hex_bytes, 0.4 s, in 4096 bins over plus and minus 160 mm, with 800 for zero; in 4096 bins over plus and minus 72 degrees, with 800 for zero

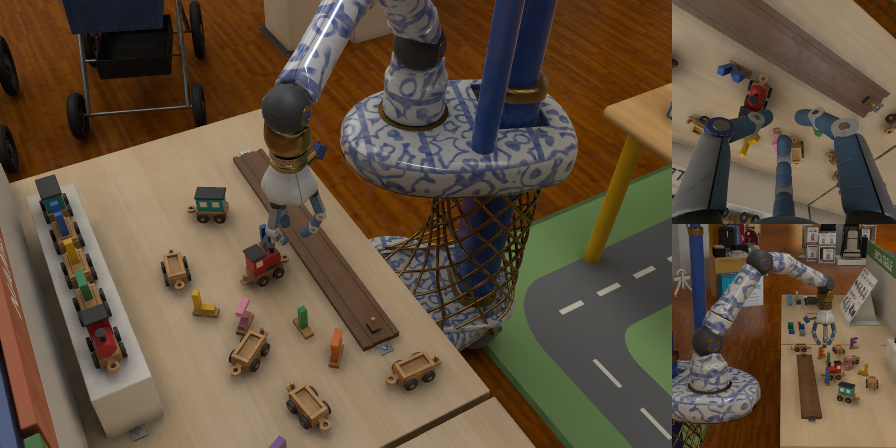R -78 834 849, -2 100 0, 47 1 -88, 30, tips 0 -23 147, 20 11 146, -20 11 146. Base. Camera 1796, 0 70 72, 100 0 0

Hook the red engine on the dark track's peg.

6B76A59A27F88197178A28007288008B286380674E869806800800800
